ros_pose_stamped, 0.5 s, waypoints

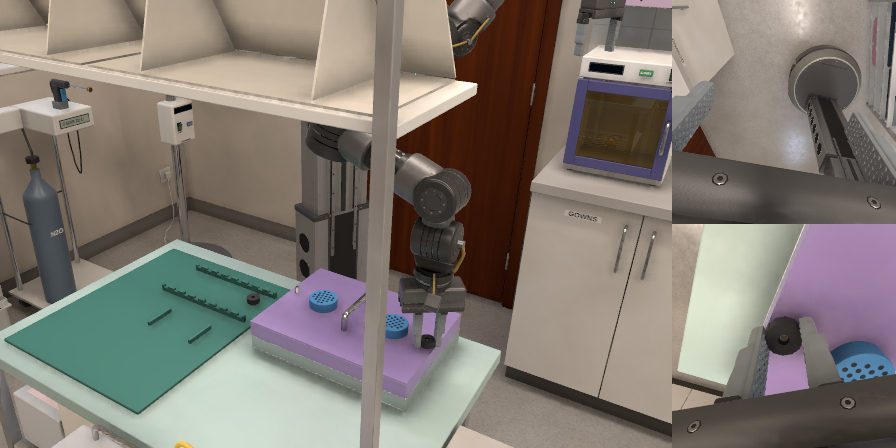R 644 -298 85, 0 0 -100, -49 -87 0, 27. L 399 412 511, 0 0 -100, 0 -100 0, 110. Base. Camera 1314 -957 760, -75 50 -43, 55 83 1
right_pose: {position: {x: 0.6441, y: -0.2977, z: 0.0848}, orientation: {x: -0.967, y: 0.254, z: 0.002, w: 0.000}}
right_gripper: {position: 0.0268}
left_pose: {position: {x: 0.3992, y: 0.4116, z: 0.5111}, orientation: {x: 1.000, y: 0.001, z: 0.000, w: 0.000}}
left_gripper: {position: 0.1100}
base: {forward: 0.0000, left: 0.0000, turn_left: 0.000}

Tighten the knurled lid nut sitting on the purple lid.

right_pose: {position: {x: 0.6447, y: -0.2977, z: 0.0853}, orientation: {x: -0.701, y: 0.713, z: 0.002, w: 0.001}}
right_gripper: {position: 0.0178}
left_pose: {position: {x: 0.3992, y: 0.4114, z: 0.5112}, orientation: {x: 1.000, y: 0.001, z: 0.000, w: 0.000}}
base: {forward: 0.0002, left: -0.0001, turn_left: 0.000}
